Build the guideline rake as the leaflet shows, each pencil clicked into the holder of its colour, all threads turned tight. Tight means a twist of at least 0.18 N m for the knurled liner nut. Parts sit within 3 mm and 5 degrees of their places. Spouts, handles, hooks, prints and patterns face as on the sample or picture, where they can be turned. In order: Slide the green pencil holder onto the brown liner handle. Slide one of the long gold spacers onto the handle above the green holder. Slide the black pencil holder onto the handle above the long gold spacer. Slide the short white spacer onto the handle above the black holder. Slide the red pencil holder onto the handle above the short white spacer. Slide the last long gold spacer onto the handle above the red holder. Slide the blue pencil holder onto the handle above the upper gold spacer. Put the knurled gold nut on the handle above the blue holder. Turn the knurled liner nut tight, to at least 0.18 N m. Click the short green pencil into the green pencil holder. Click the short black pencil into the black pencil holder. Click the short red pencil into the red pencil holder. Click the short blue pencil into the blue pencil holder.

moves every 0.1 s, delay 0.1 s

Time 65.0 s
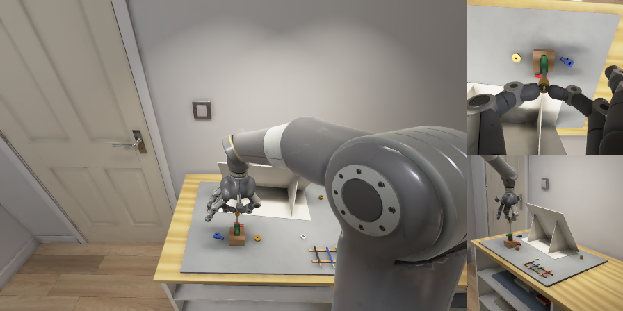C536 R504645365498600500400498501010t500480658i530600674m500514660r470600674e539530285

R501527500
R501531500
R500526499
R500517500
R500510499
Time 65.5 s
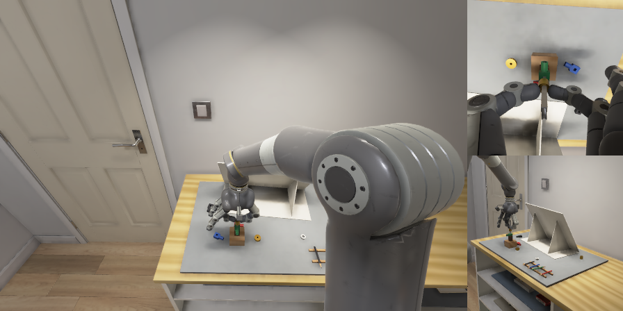C536 R504659365498600500400498501010t500480658i530600674m500514660r470600674e538533292

R500506500
R500503500
hold
hold
hold
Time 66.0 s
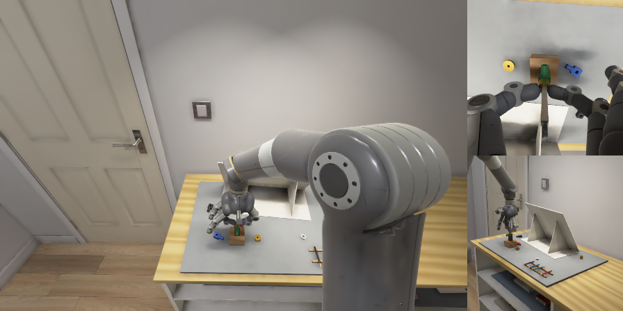C536 R504661365498600500400498501010t500480658i530600674m500514660r470600674e538534293

R500500500t500502499m500497499
R500501500t500501500m500499500
Rt500498500m500502500
R500499499t500497500m500503500
R501491495500502500500t500495500m500505500
R499483489500503500500t500494500i500511494m500508500r500511494
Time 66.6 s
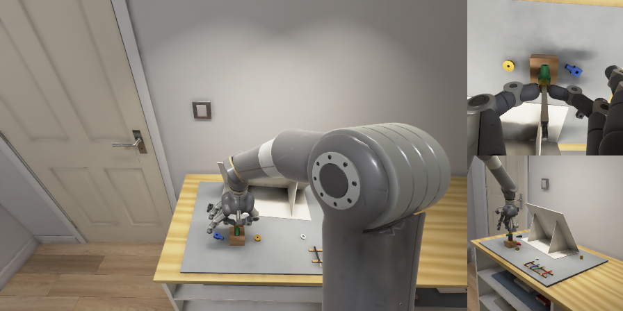C536 R504661364498600500400498502014t500479658i530600674m500516660r470600674e538533291

R490484481500505500500t500496500i500518489r500516490
R478492477500506500500i500518488r500516489
R465504485501507500500i500513490r500513490
R458515497502508499500i500508493r500509492
R458522512503508499500i500505496r500506495
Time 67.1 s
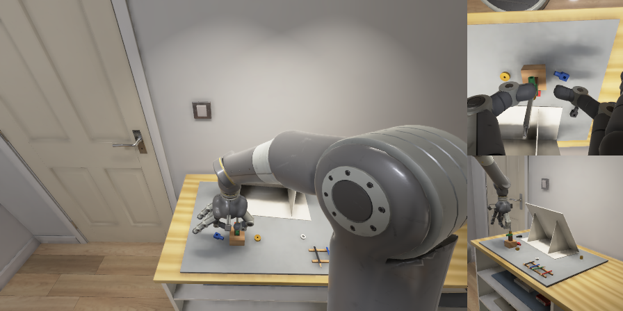C536 R493658357498600502401498513026t500474658i530620660m500523660r470619661e534532288

R461522523504508500500r500504497
R469519532504507500500i500502499
R476517540504507500500
R484514546504505500500
R490512549505502500500e483522526
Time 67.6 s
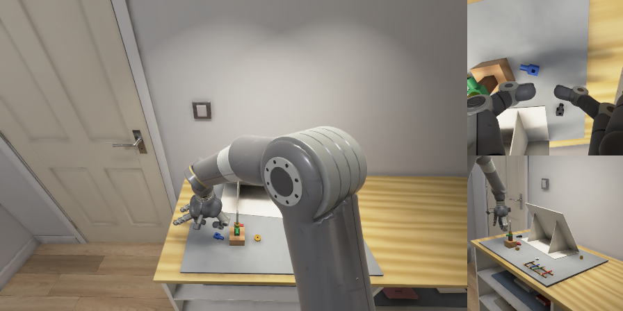C536 R475669372501600508404499527026t500474658i530624658m500523660r470625657e523543305

R495510550505501499500
R497509550505500499500
R499509546
R501509540504500500500
R502509530
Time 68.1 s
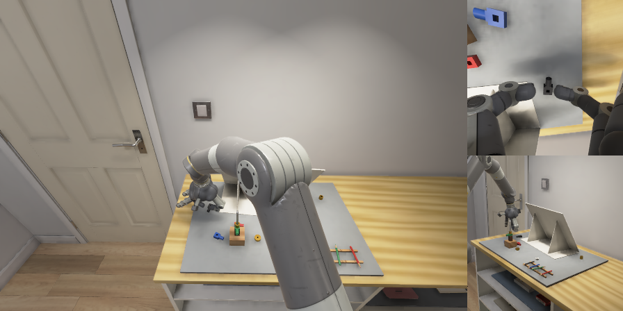C536 R472674398503599514404499528026t500474658i530623658m500523660r470625657e516556319

R501509520503499500500
R502505510
R501501503
hold
hold
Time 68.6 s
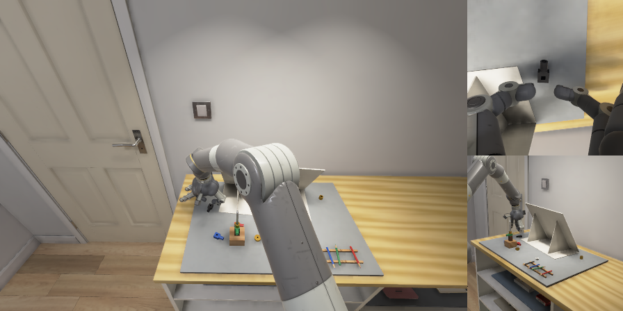C536 R472677406503599517404498528026t500474658i530623658m500523660r470625657e516559322

R501505500500501500500
R501510500
R501513500
R500513500501500500500
R500510500
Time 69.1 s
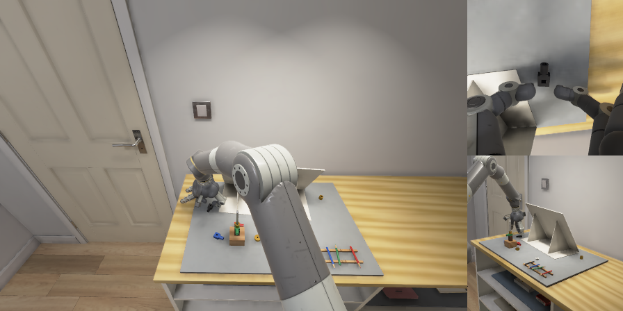C536 R473682405503599517404498529026t500474658i530623658m500523660r470625657e515561323

R500507500
R501504500
hold
hold
R500500500t500505500m500495500
R500501500
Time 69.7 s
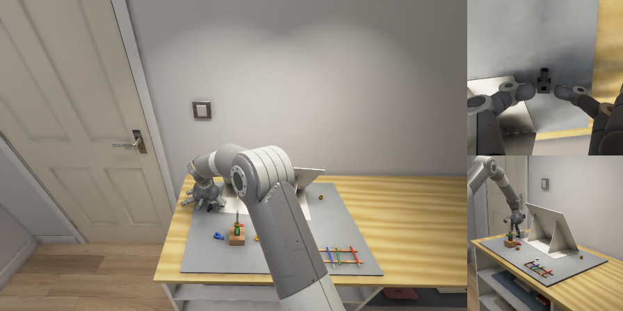C536 R473684405503598518404498529026t500474658i530623658m500523660r470625657e514562323

Rt500505500m500495500
Rt500504500m500495500
Rm500495500
Rt500500499m500495500
Rm500498499
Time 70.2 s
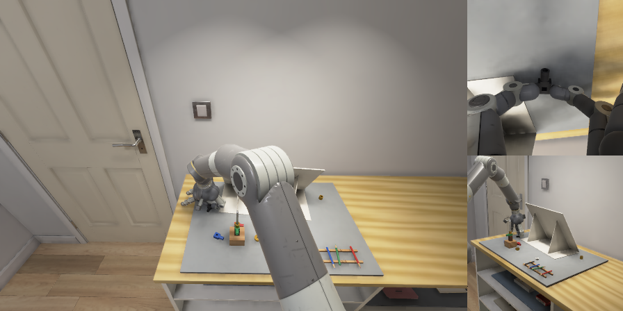C536 R472685405503598518404498529013t500480659i530623658m500516661r470625657e514562323

R500500500499500500500t500502498i500499500m500496497r500498502
R500498500i500495504m500496497r500493506
R500494500t500504498i500493506r500491508
R500490500i500495504m500495498r500491507
R501488500i500497502r500493505
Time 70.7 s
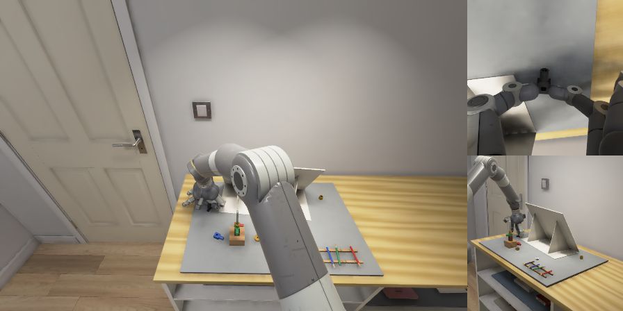C536 R472683405503599517404498529013t500479658i530615665m500515660r470618663e515561323

R501487500t500503499m500497499r500497502
R500486500r500503498
R499491500i500499500r500506495
Rr500507495
R500500500i500498501
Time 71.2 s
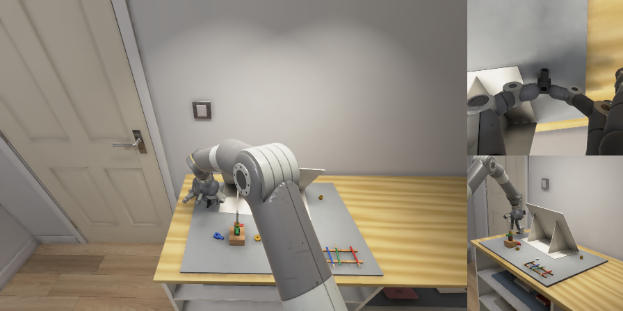C536 R472677406503599517404498529013t500479658i530612667m500516660r470611668e516559322

hold
R501498499
R502489494500499500500
R503478487500497500500
R505469478500495500500
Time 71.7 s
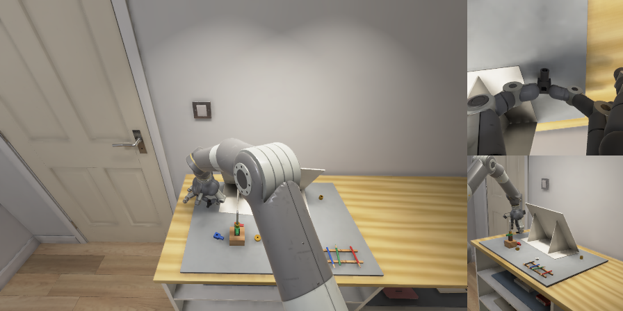C536 R473674404503599517404498528013t500479658i530610668m500516660r470616665e517555318

R508465470500494500500
R511463464500493500500
R514461459500493500500
R517462458499493500500i500499501m500496498
R521464459499493500500i500497502m500495498r500499501
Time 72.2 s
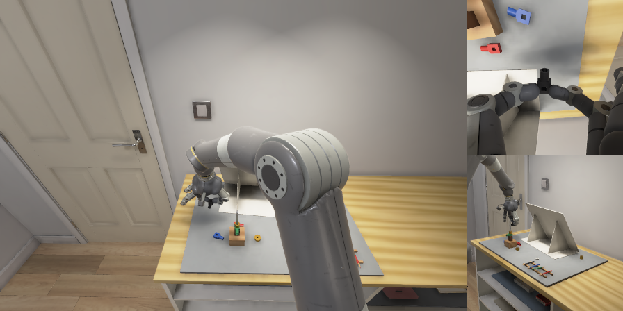C536 R478654385500598519401497515013t500479658i530610668m500516660r470616665e528538298

R528466462499493500500t500504498i500495503m500494497r500498502
R534469466499493499500i500495503r500497502
R538476473499493499500i500495503r500497502
R537483482499495500500i500495503r500499501
R532490489r500501499
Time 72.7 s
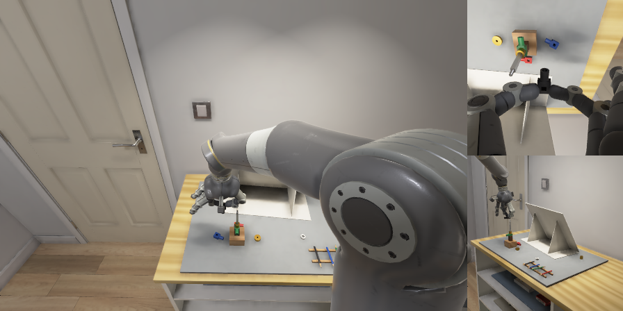C536 R495638368498598519400497502013t500479658i530604672m500515660r470610669e538527274

R525495493
R513498497499500499500m500495498
R504499499t500503499i500500499r500498501
Ri500504498m500496498r500499501
Ri500506496r500499500
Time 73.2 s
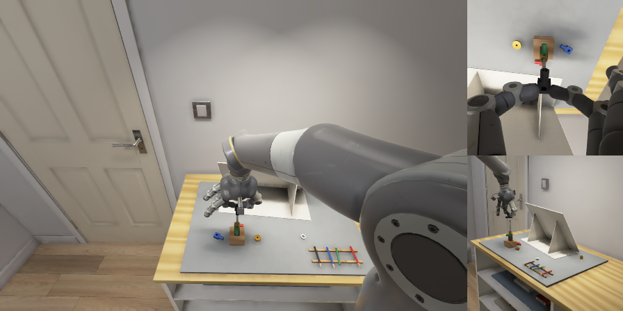C536 R504636365498598518400497501013t500479658i530601673m500515661r470610669e540527269

Ri500506496r500501499
R499502501499499500500i500504497r500503498
R499505501i500504498r500501499
R500506501
R500505500r500500499
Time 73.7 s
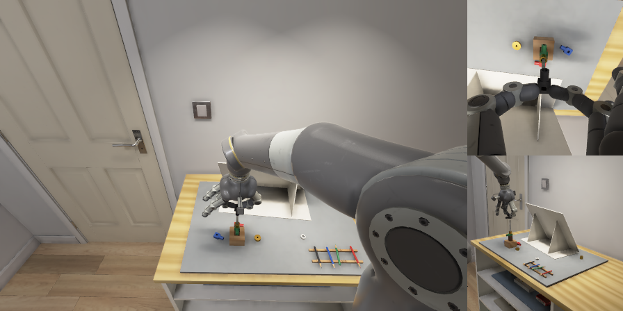C536 R504638365498599517400498500013t500479659i530610668m500515661r470611668e540527271

R500505499r500500499
R500506499
R500507500
R500507500
R501508500
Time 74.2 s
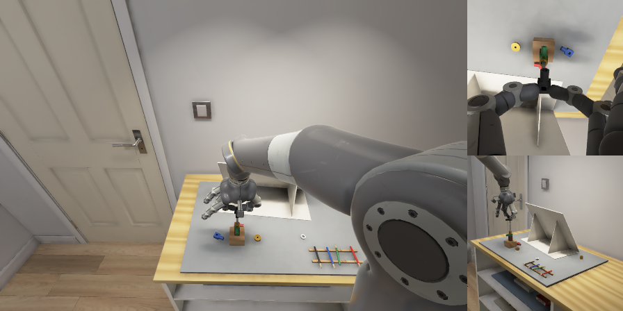C536 R504641365498599517400498500013t500479659i530610668m500515661r470610667e539527273

R501510500
R500514500
R500517500
R500522500
R500526499
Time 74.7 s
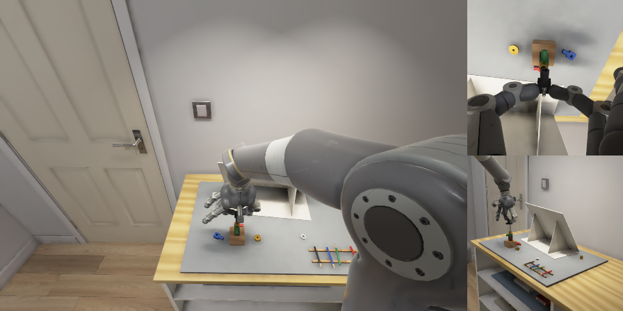C536 R504648365498599517400498500013t500479659i530610668m500515661r470610667e539528277

R500522500
R500515500
R500508500
R500505500
hold
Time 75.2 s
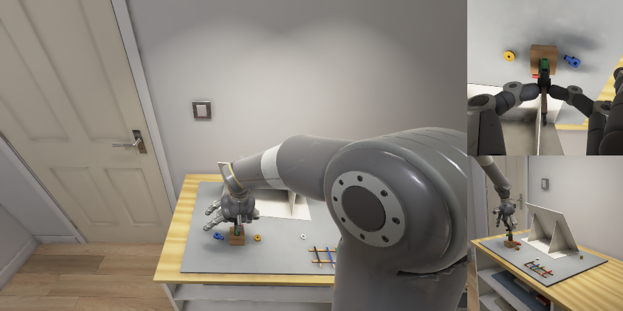C536 R504658365498599517400498500013t500479659i530610668m500515661r470610667e538530282

hold
hold
R501501500t500502499m500497498
Rt500501500m500499500
R500501500t500499500m500501500
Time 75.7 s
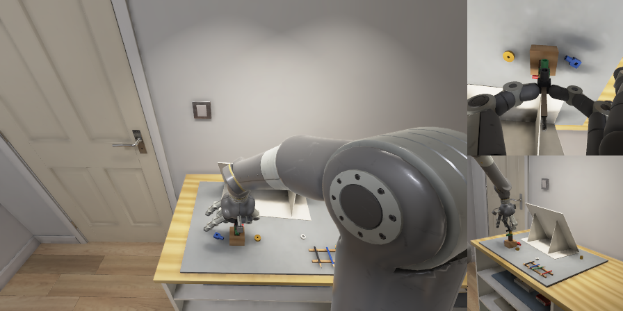C536 R504658365498599517400498500013t500479658i530610668m500516660r470610667e538530282

R500499500t500497500m500502500
R500489500t500496500m500504500
R500477500t500495500i500504497m500507500r500504498
R501465500t500498500i500509493r500508495
R503457501i500511492m500503500r500511493
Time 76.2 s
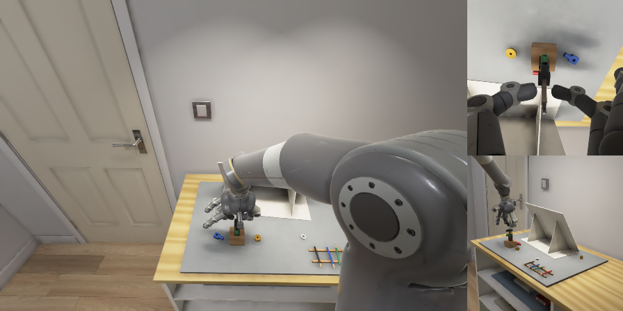C536 R504649365498598517400498500023t500475658i530614665m500522661r470614665e539528277

R508453503498500499500i500509493r500509493
R516455504497500499500t500500499i500506495r500506495
R530474506497500500500
R544497507497500500500i500504496r500502498
R551512505496501500500
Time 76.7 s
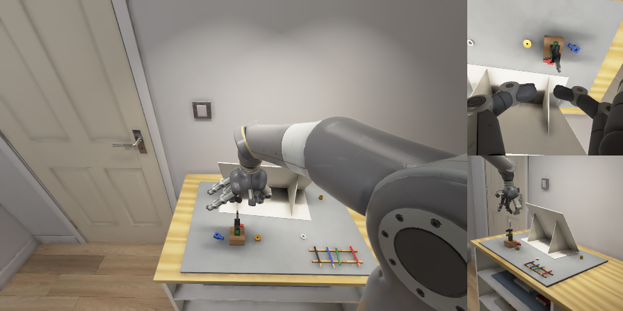C536 R517632368498599514400498500024t500475658i530621660m500522661r470624658e542527270

R551517501496500500500i500505496r500501499
R549520498497500500500i500503497
R548523497498500499500i500503497
R546528497498500499500i500501499
R543531498497501499500
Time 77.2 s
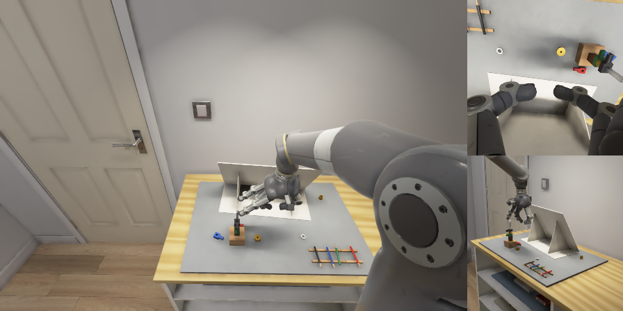C536 R543644367498600508400498499024t500475658i530624657m500522661r470624657e546528275

R541535499497501499500
R538537500498500500500
R536538500498500500500
R534539500497500499500
R530537500498501499500
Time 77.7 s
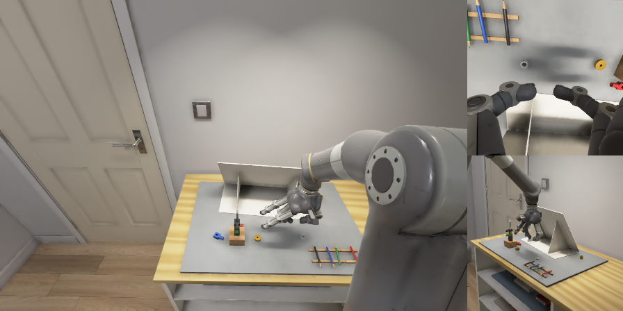C536 R564665367498600502400498500024t500475658i530625657m500522661r470624657e553533290

R524533501499501500500
R516527500499500500500
R509521500
R503511500
hold
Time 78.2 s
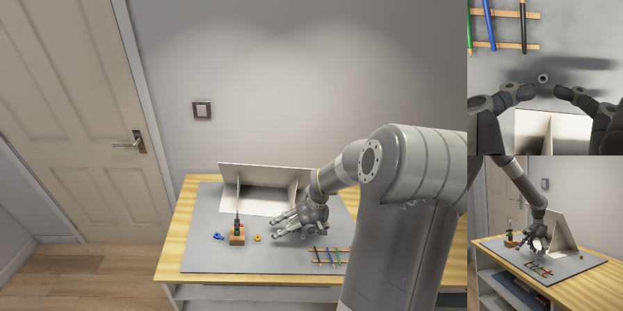C536 R572678367498600500400498501024t500475658i530625657m500522661r470624657e558538300

hold
hold
R500504500
R500509500
R500513500
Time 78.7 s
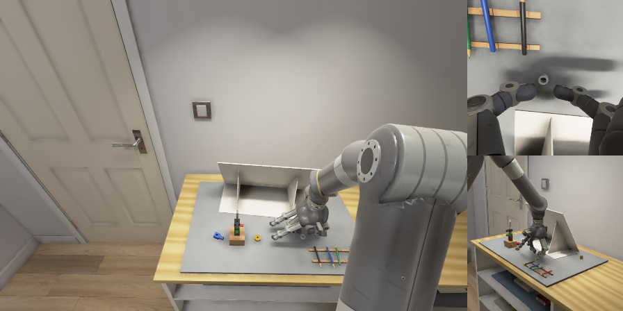C536 R572680367498600500400498501024t500475658i530625657m500522661r470624657e558539301

R500513500
R500510500
R500507500
R500504500
hold
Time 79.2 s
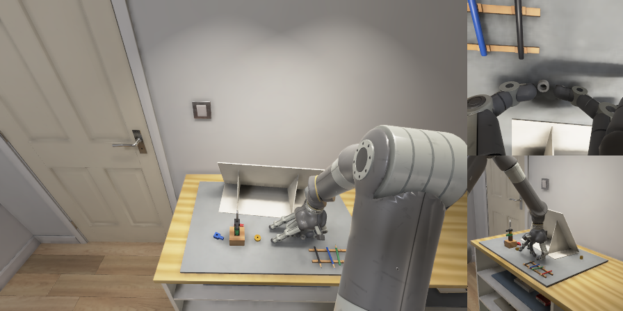C536 R572685367498600500400498501024t500475658i530625657m500522661r470624657e559541304

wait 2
R501500500t500505500m500494499
R501501500
hold
Rt500503500m500495500
Rt500503500m500496500
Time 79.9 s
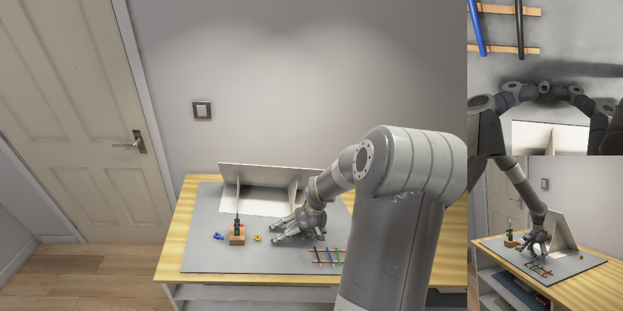C536 R572686367498600500400498501014t500479658i530625657m500517660r470624657e559541304

Rt500503500m500495500
Rt500499500m500499500
Rt500501499i500497503m500496498r500497503
R500498500t500502498i500493506m500495497r500493506
R500494500t500504498i500493506m500495497r500493506
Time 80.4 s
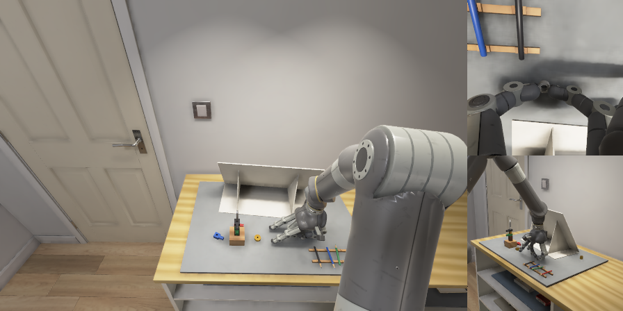C536 R572686367498600500400498501011t500480658i530624658m500514660r470623658e559541304

R500490500i500492506r500492506
R500488500i500492506m500495498r500492506e493495495
R500487500499501500500i500492506r500492506e493495494
R500487500i500492505r500492505
R500491500i500494504r500492505
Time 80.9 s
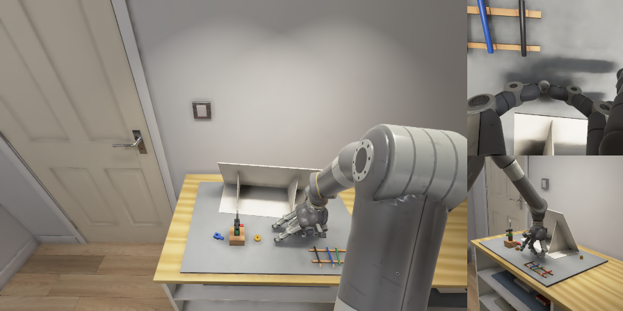C536 R572680367498600500400498502011t500480658i530611668m500514660r470611668e557538301

Ri500495503
Ri500495503r500494503
hold
R499499500r500496502
R495491500
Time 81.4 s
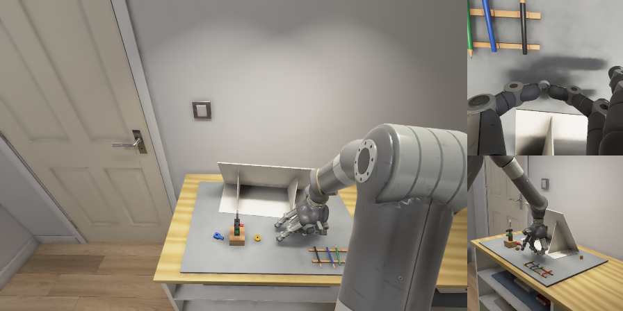C536 R572678367498600499400498502011t500480658i530603672m500514660r470601673e557538300

R490481500i500498501
R481473499
R472469499
R466466499
R463465498
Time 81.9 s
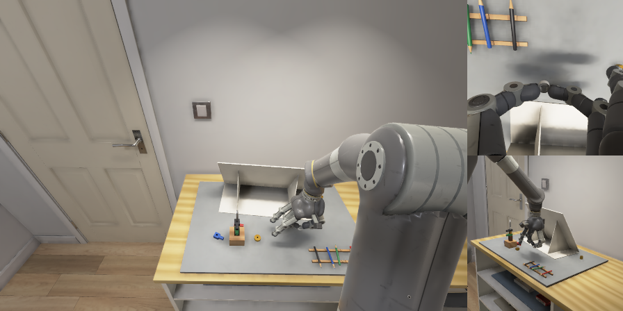C536 R562665366498600500400498502011t500480658i530602673m500514660r470600674e551533290

R463464498
R463464497
R463465497
R462466497
R459469498
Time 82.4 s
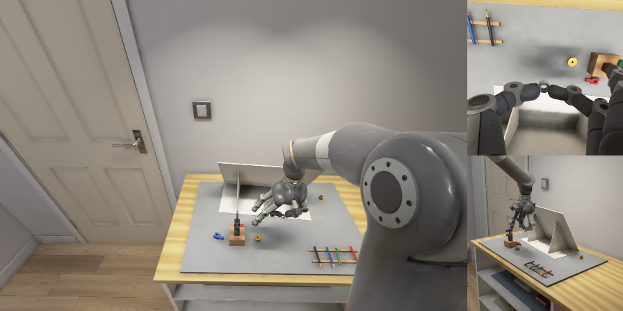C536 R542645365498600500400498502011t500480658i530602673m500514660r470600674e545528278

R456474498
R452483500
R450491501
R454498502
R461503502
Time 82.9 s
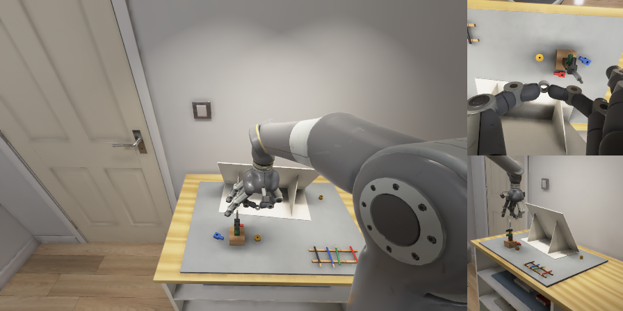C536 R516635364498600499400498502011t500480658i530602673m500514660r470600674e541528277

R470505502
R478505502
R489504501
R497501500
hold
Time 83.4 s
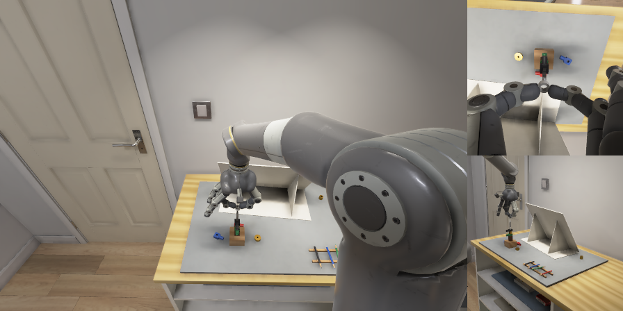C536 R504637365498600499400498502011t500480658i530602673m500514660r470600674e538529281

hold
R501503500501500500500
R501506500
R500506500
R500506500
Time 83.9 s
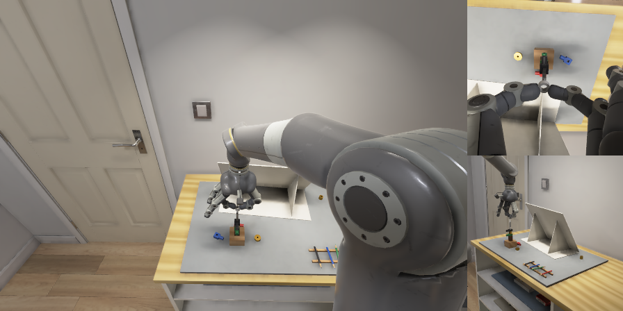C536 R504639365498600500400498502011t500480658i530602673m500514660r470600674e538529281

R500507500
R500507500
R500508500
R500509500
R501510500
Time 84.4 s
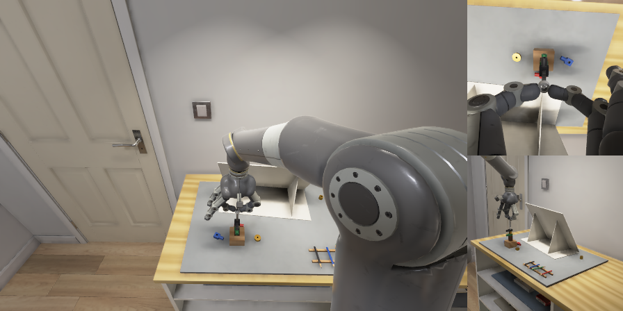C536 R504643365498600500400498502011t500480658i530602673m500514660r470600674e538530283

R501511500
R500516500
R500519500
R500519500
R500515500
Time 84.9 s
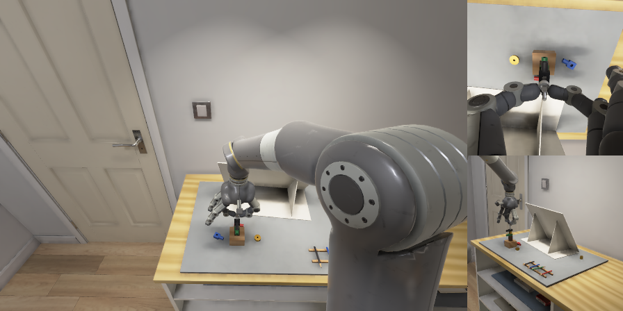C536 R504651365498600500400498502011t500480658i530602673m500514660r470600674e537532287

R500511500
R500506500
R500502500
hold
hold
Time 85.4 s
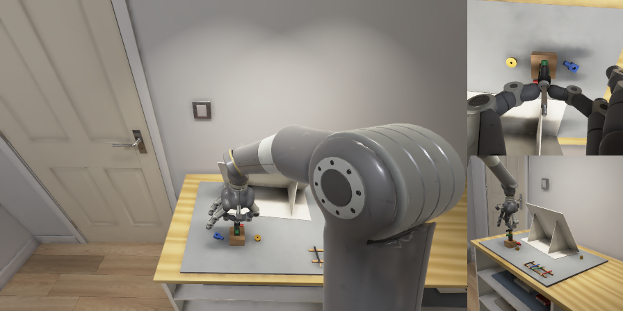C536 R504656365498600500400498502011t500480658i530602673m500514660r470600674e537532289

R501501499t500502499m500497498
Rt500501500m500499500
R500501500t500498500m500502500
R500500501t500497500m500503500
R500495505t500494500i500503498m500507500r500503498
R502490510500499501500t500488500i500513492m500514500r500513492
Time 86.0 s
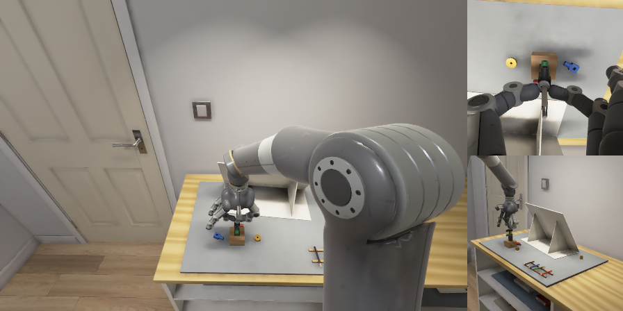C536 R504656365498600500400498502014t500479658i530602673m500516660r470600674e537532289

R504493519t500487501i500516489m500515500r500516490
R505501526t500491501i500516489r500515490
R505515524498499502500i500511491r500512491
R505527517498499503500t500498500i500507494r500509493
R504533512498500503500t500499499
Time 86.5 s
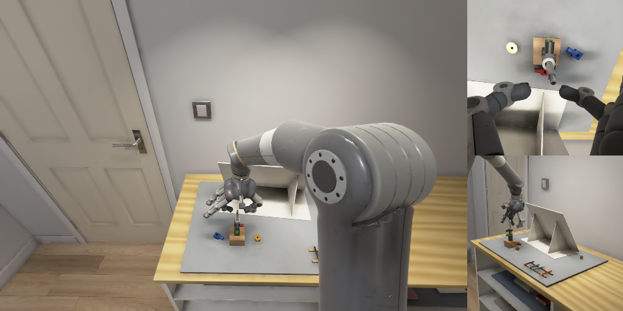C536 R506658376496600498400496500042t500466659i530621660m500532660r470620661e538537300

R500534509499500504500i500503497
R499532506499500504500i500503497r500501499
R500528503499500503500
R499521501i500503497
R500516500500499501500i500506494
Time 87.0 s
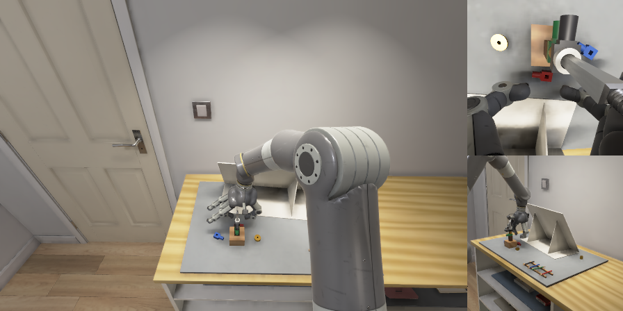C536 R506675380490599495401490500043t500466658i530618663m500532660r470624657e539545311

R500508500500500501500
Ri500507494
hold
Ri500504497
R500501500i500502498
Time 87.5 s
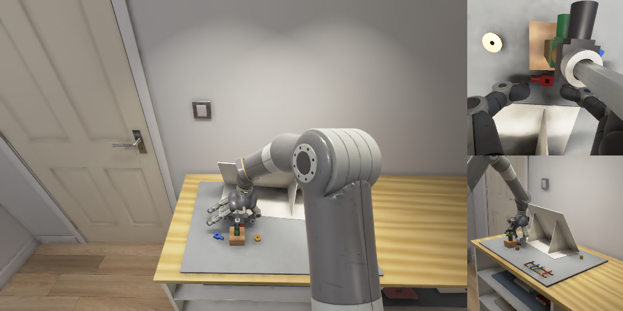C536 R506678380489599495401489500043t500466658i530623658m500532660r470624657e540545313

R500505500499500500500
R500509499
R500512500i500501499
R500513499
R500511500
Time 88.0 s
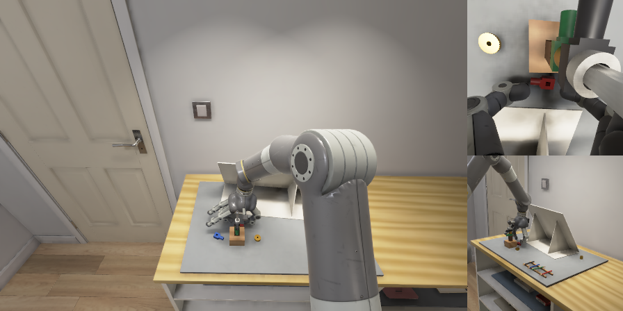C536 R506682380489599494401489500043t500466658i530624657m500532660r470624657e539548316

R500507500
R500504500e496501502
hold
R500500500
hold
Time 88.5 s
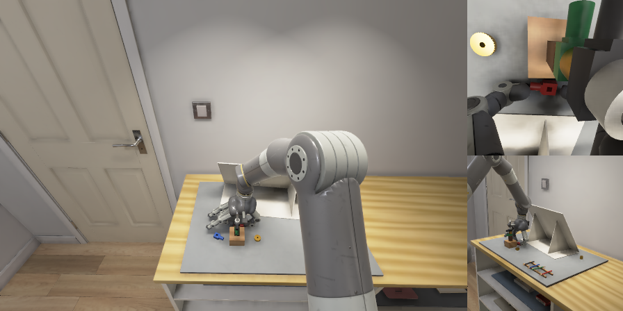C536 R506685380489599494401489500043t500466658i530625657m500532660r470624657e538549317

Rt500505500m500495499
Rt500506500
R501501500m500495500
Rt500504500m500495500
Rt500499500m500499500
Rt500500499i500496503m500496498r500497503
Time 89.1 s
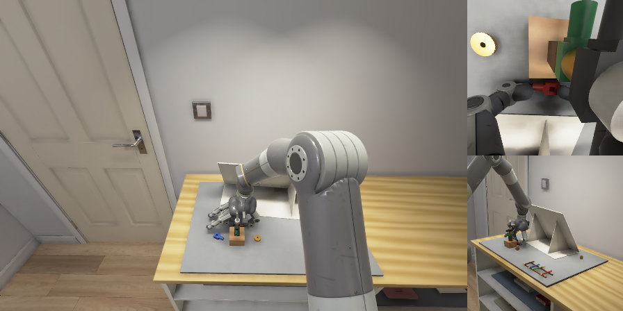C536 R506685380489599494401489500034t500471658i530625657m500528661r470624657e538549317

Rt500501499i500493506m500495497r500493506
Rt500502499i500492506m500494498r500493506
Ri500492506r500492506
R500497500i500492506r500492506
R500494500i500492505r500492506
